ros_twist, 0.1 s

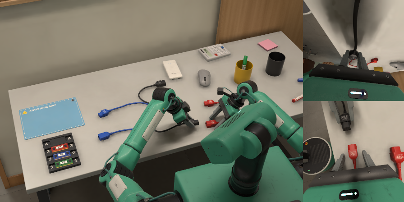R 630 -227 16, 7 57 -82, 99 -11 1, 56. L 638 -113 45, -5 -57 -82, 99 -16 5, 27. Base. Camera -504 445 1349, 69 -23 -68, -31 -95 1

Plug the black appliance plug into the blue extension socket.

right_twist: {linear: {x: -0.003, y: 0.022, z: 0.070}, angular: {x: -0.07, y: -0.06, z: 0.00}}
right_gripper: {position: 0.056}
left_twist: {linear: {x: -0.016, y: 0.095, z: 0.123}, angular: {x: -0.19, y: -0.44, z: -0.46}}
left_gripper: {position: 0.000}
cmd_vel: {linear: {x: 0.000, y: 0.000}, angular: {z: 0.00}}
